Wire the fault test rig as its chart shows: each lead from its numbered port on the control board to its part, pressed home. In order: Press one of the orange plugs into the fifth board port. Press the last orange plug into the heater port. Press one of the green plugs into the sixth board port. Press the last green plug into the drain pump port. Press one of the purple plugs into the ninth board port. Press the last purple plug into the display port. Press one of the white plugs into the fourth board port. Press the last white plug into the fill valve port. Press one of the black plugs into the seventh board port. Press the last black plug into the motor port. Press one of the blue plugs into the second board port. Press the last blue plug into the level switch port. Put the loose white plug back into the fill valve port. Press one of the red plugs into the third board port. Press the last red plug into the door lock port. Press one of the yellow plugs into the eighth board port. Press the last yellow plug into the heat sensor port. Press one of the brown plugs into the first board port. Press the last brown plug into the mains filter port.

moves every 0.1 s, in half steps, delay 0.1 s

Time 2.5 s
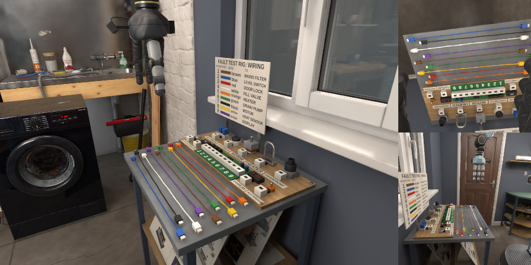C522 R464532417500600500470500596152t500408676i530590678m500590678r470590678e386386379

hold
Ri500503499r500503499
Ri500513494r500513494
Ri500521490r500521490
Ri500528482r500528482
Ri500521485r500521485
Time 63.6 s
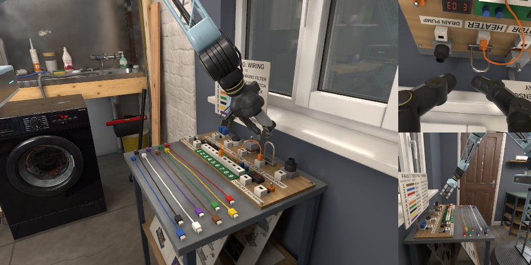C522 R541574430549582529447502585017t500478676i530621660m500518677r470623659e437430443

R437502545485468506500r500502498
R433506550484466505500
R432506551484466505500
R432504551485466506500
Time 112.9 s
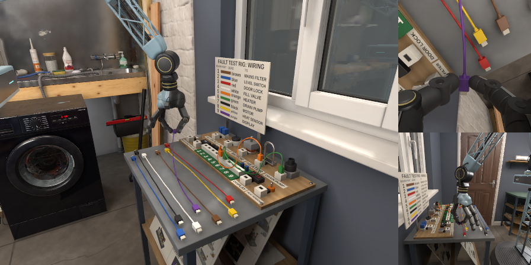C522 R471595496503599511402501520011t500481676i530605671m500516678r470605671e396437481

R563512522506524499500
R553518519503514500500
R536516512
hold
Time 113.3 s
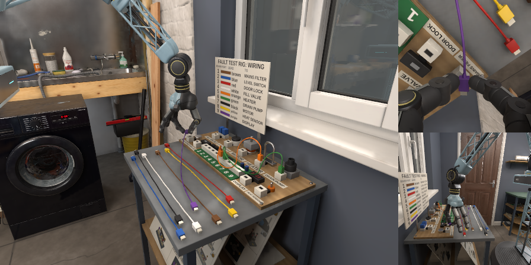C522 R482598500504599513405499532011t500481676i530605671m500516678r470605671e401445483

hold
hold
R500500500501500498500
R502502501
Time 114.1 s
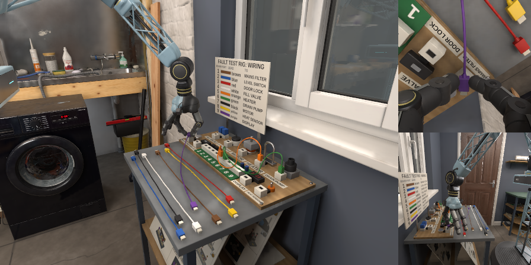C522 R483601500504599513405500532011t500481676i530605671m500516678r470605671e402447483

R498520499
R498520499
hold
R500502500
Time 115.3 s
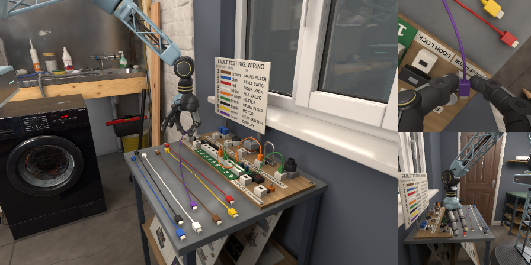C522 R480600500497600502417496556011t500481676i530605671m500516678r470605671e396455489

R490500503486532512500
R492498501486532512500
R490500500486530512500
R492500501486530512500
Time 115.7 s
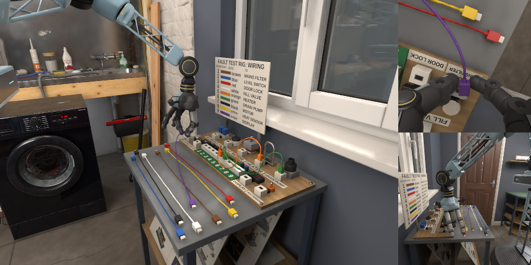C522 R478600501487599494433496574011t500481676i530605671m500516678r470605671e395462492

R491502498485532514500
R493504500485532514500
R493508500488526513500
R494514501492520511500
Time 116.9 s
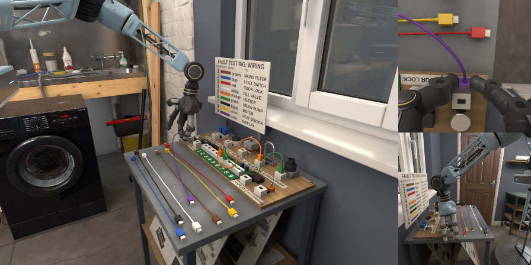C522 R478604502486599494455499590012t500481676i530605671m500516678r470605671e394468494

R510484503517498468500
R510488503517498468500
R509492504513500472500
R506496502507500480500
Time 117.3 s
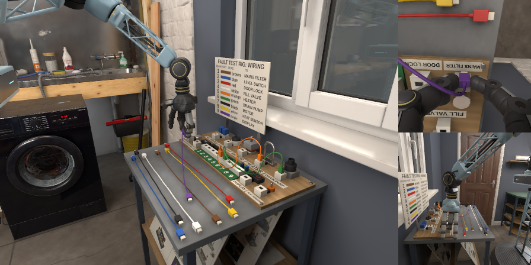C522 R480601503506600504455499589012t500481676i530605671m500516678r470605671e388460494

R503498502503500490500e492484497
R502498501
R501498498501500498500
R500500500
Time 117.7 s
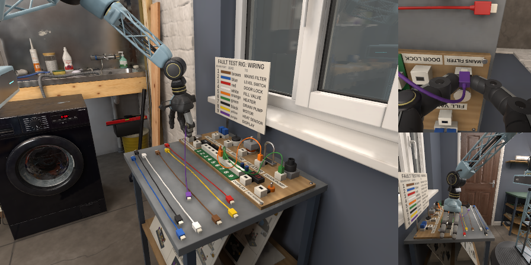C522 R481601503512599507455500589012t500481676i530605671m500516678r470605671e385456493

hold
hold
hold
hold
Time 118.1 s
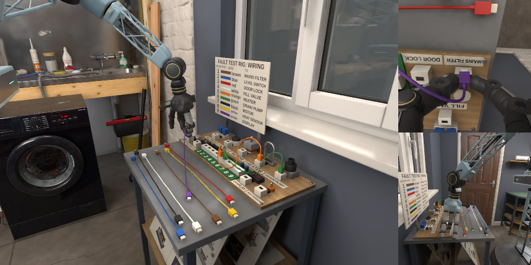C522 R481601503513599507455500589012t500481676i530605671m500516678r470605671e385456493

Rt500510496i500502499m500486495r500502499
R500496500t500517493i500501500m500475489r500501500
R500472497t500523489i500497502m500467483r500497502
R501444496i500494504r500492504
R502414491i500492504
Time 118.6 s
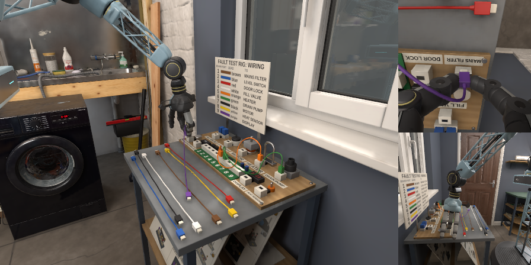C522 R481597503513599507455500589009t500483675i530605671m500515678r470605671e384452492

R507402480t500521490i500493504r500493503
R521412458i500494503r500495502
R539436437502500501500
R555466416
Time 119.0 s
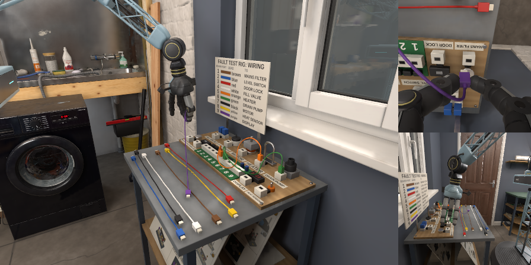C522 R482581499513599507455499589009t500483675i530597675m500515678r470597675e381442489

R562488407
R561500401
R563500402500500503500
R564498401
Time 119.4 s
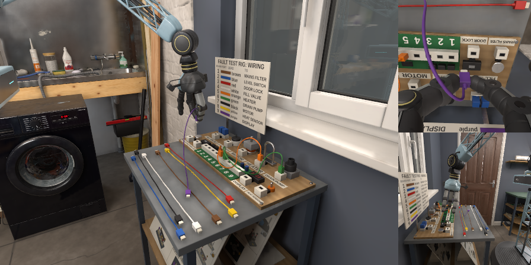C522 R496576478512599508455498589009t500483675i530596676m500515678r470596675e398438480

R564500401502502501500
R561500401
R563500402
R563500402
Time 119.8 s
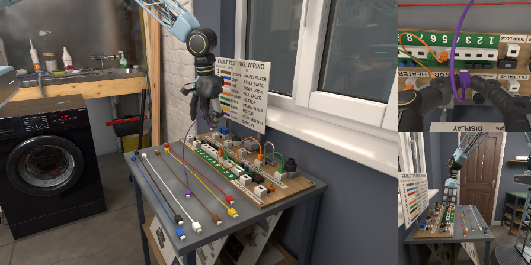C522 R509576457511599509455497589009t500483675i530596676m500515678r470596675e414438472

R563502402502500501500
R559512407
R555530413
R541560438501500498500
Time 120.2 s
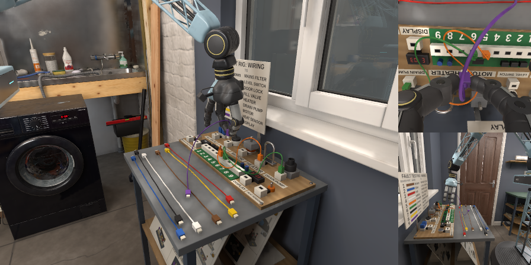C522 R522578437510599510455496589009t500483675i530596676m500515678r470596675e429443462

R526584462
R512584481
R504564491
R501532496
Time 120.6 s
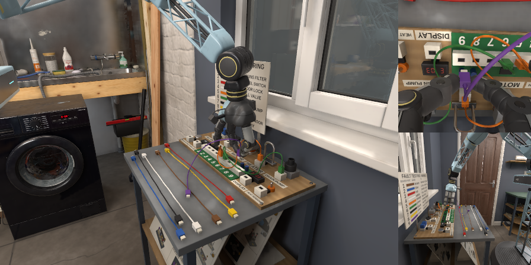C522 R528594430511599510455496589009t500483675i530596676m500515678r470596675e438453459

R498510499
hold
R499500502
hold
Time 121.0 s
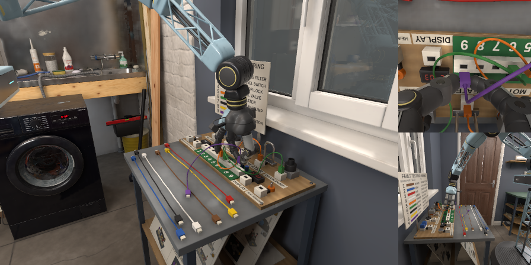C522 R528596429511599510455496589009t500483675i530596676m500515678r470596675e439454459

hold
R500500500
R498504499504500498500
R497510498507500490500
R496514495508500489500
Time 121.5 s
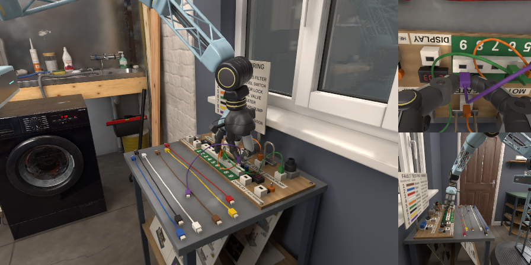C522 R527598429514598513455495589009t500483675i530596676m500515678r470596675e439453457

R498514496
R498518499
R500520500
R500520500
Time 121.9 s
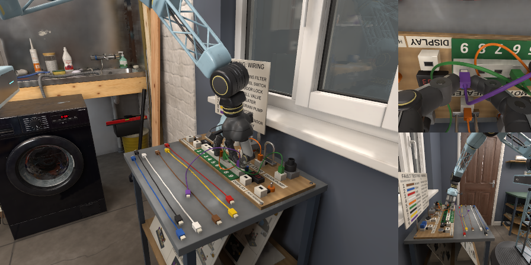C522 R527600429517598515455494589009t500483675i530596676m500516678r470596675e441453456

R500524500
R499526502
hold
R499516502500500500500
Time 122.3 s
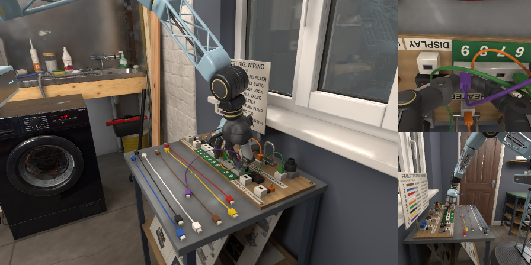C522 R527602429517597515455494589009t500483675i530596676m500516677r470596675e442454455

hold
hold
R499506502t500518493i500499500m500470486r500499501
R502498501t500515494m500474488
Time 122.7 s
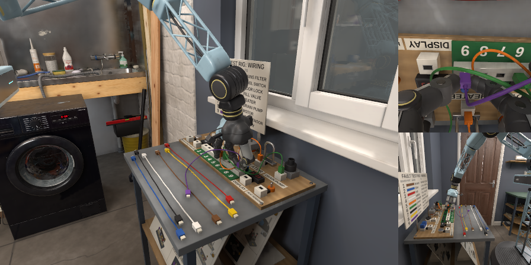C522 R527602429517597515455494589009t500483675i530595676m500516678r470595675e442454455

R502498501t500510496i500507497m500481492r500507497
Rt500501499i500517491m500495497r500517491
Rt500494500i500526484m500505500r500522487
Rt500493500i500522485m500507500r500522485
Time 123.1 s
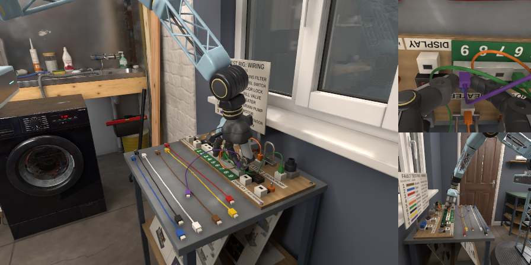C522 R527602429517597515455494589012t500481675i530610669m500517677r470609669e441454455

Rt500493501m500507501r500515488
Rt500496501i500507494m500504501
Rt500499500m500501500
R498496499
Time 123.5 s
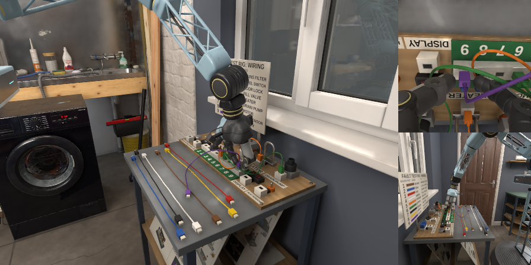C522 R527602429517597515455494589024t500475676i530624658m500523678r470624657e441454455

R495474496
R493446492r500501500
R492414491
R492400491500498500500
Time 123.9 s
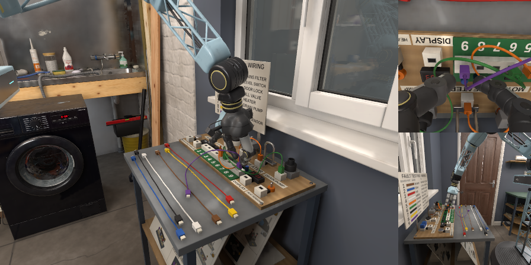C522 R526594428517597515455494589023t500476675i530625657m500522678r470625656e440449455

R490404493499492502500
R487424490496486502500t500501500m500499500
R482454491496476502500m500497499r500499501
R479476492494466501500t500503499i500496503m500494498r500496504
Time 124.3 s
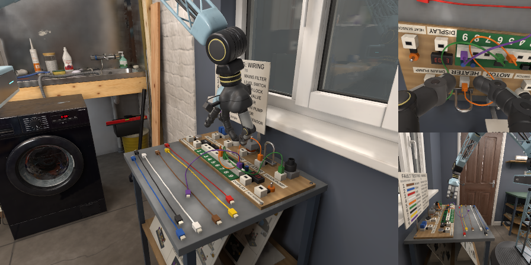C522 R523575426515598515446496584022t500476675i530625657m500521678r470625657e432434453

R477492490494462501500t500499500i500500499m500501500r500499500
R479498492493462502500t500502500i500499500m500497500r500499501
R476504492493462502500t500500501i500503497m500502502r500503498
R478506493494462501500i500501499m500499500r500501499
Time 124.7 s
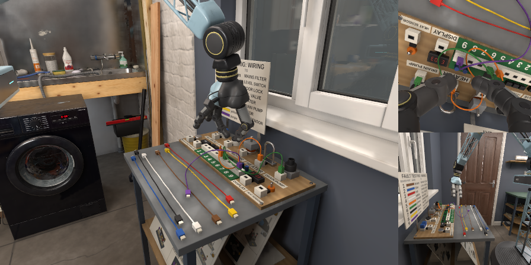C522 R518575424511598514425499566018t500477675i530623658m500519677r470624658e431431452

R478506493494460501500i500502499m500502501r500501499
R478506493493460502500m500501500
R476508492492462501500r500504496
R476510492493462500500i500499501r500503497
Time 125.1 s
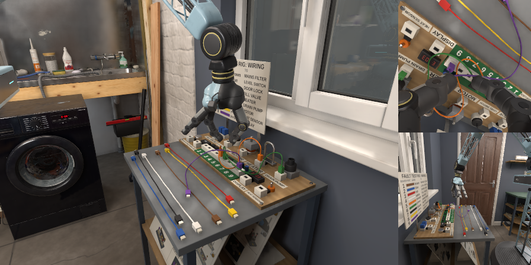C522 R513576422507599512409501541020t500477676i530626656m500520678r470623659e431430451

R474510491494462501500r500503497
R474512491494462501500
R473514490493462502500r500504496
R470516490493462502500
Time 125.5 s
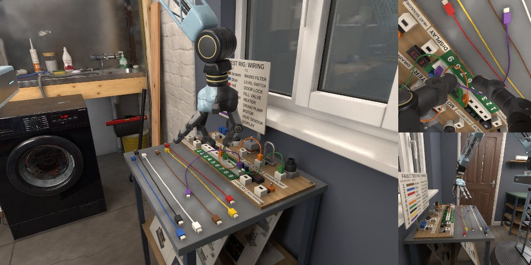C522 R508579421503600509401502514020t500477676i530625657m500520678r470622659e431429449

R467520488494462501500
R462526487494462501500
R455534484493462500500
R447544481493462500500
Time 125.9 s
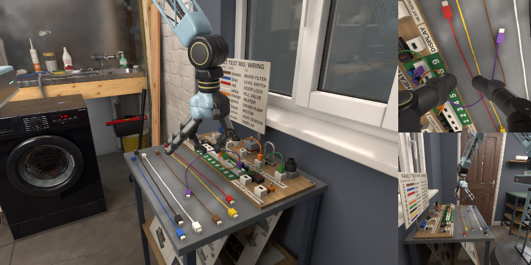C522 R500584418501600505401502485020t500477676i530625657m500520678r470622659e431428448

R437558478494464501500
R432568474494466501500
R441560479494474501500
R456542485496482502500
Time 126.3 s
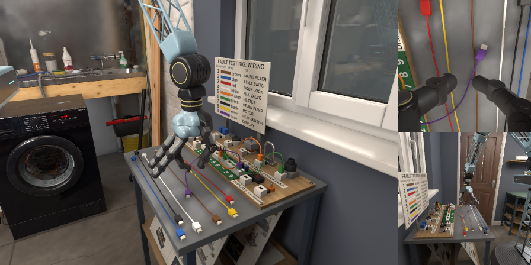C522 R487597413500600501408501462020t500477676i530625657m500520678r470622659e435429445

R476522492
hold
R498500499500500500500
hold
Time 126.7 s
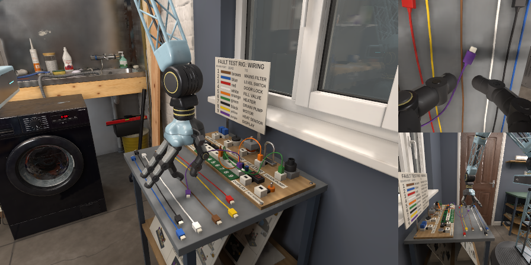C522 R484600412500600500409500458020t500477676i530625657m500520678r470622659e437430444

hold
R501504496500508500500t500498500m500502500
R500508493500516500500t500496500m500504500
R500514490500526500500
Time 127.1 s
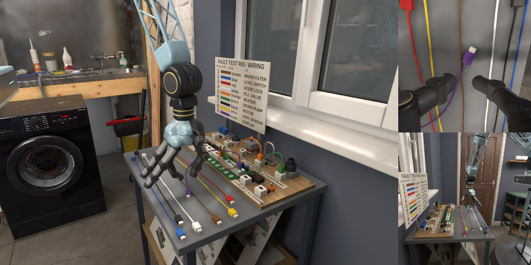C522 R484601411500600500407500463023t500476676i530625657m500522678r470622659e437431444

R501518488500532500500
R502520487500534500500
R501522488500532500500
R500526490500524500500
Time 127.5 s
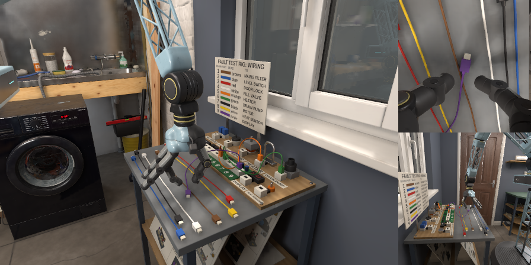C522 R484604409500600500401500483027t500473676i530625657m500524678r470622659e439434445

R502528494500518500500
R501528498
R498526499
R498516499
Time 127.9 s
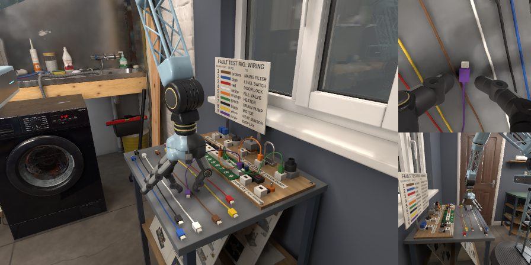C522 R484611408499600500400499494028t500473676i530625657m500524678r470622659e443440445

hold
Rt500503500m500497500r500503498
Rt500504500m500495500
hold
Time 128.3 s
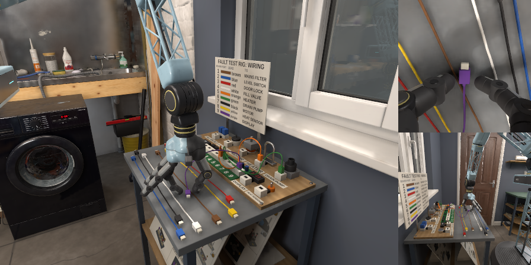C522 R484611408500600500400500494024t500475676i530625657m500523678r470623658e443440444

Rt500504500m500495500
Rt500504500m500495500
Rt500504500m500495500
Rt500504500m500495500
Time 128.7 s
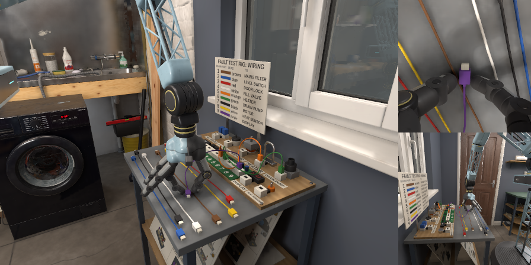C522 R484611408500600500400500494015t500478676i530625657m500517678r470625657e443440444

Rt500504500m500495500
Rt500501500m500499500
Rt500503499i500498501m500495498r500497503
Rt500505498i500495505m500493497r500493506
Ri500493506r500493506
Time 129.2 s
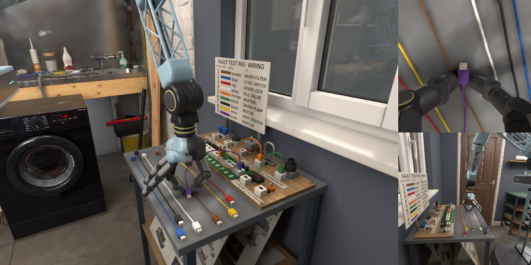C522 R484611408500600500400500494012t500479676i530622659m500515678r470622659e443440444

Ri500492506r500492506
R497504500t500504499i500492506r500492506
Ri500493505r500492506
R497492500i500492505r500492505
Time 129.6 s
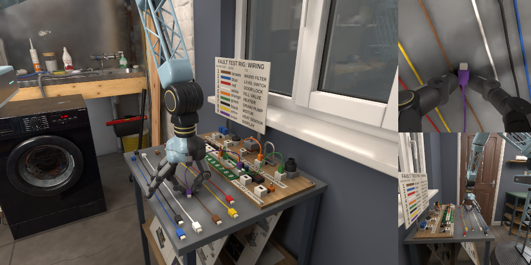C522 R484611408500600500400500494012t500480675i530614666m500515678r470613666e443440444

R497470500
R503444500i500494503r500496502
R507426498i500497502r500497502
R520430497500504500500
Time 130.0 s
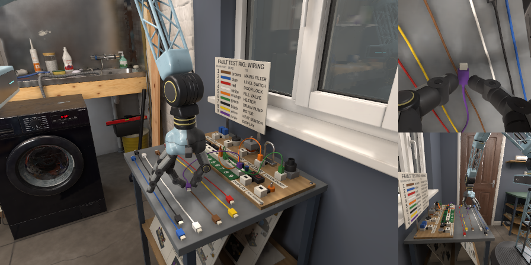C522 R485601408500600501400500494012t500479676i530606670m500515678r470607670e438433445

R542444491500508500500
R565466486499512502500
R586490479499516502500
R597504477500518500500
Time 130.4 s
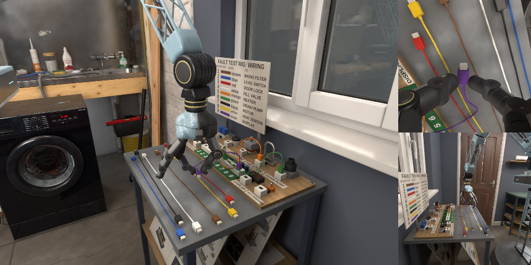C522 R497593405499600500400499502012t500479676i530606671m500515678r470605671e437434447

R601508475500518500500
R600506477500516500500
R600506480500518497500
R597508480500516497500
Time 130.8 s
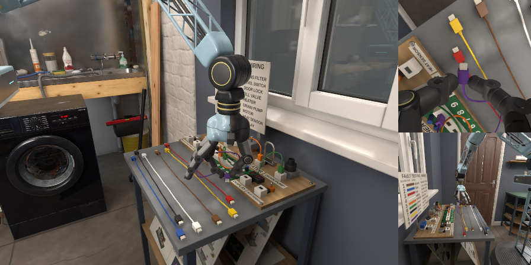C522 R515594401499600500401499513012t500479676i530606671m500515678r470605671e444444446

R596512479501514498500
R582516481501510498500
R561518485
R536514492
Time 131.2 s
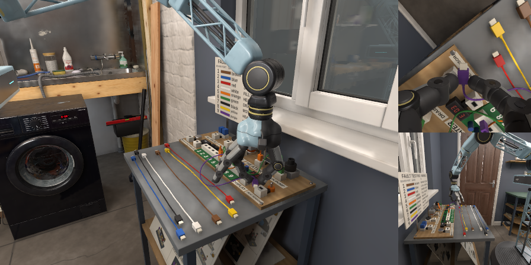C522 R535597396498600500403499523012t500479676i530606671m500515678r470605671e454459440

R515506496
hold
hold
hold
